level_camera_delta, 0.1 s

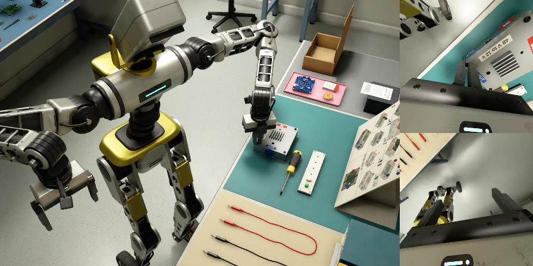R -318 806 553, 0 100 0, -76 0 -65, 110. L 186 1099 1048, 0 100 0, 99 0 17, 7. Base. Camera 2005, -2 71 70, 100 2 0

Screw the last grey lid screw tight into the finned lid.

R500500500 L500500500500495500515 B500500500
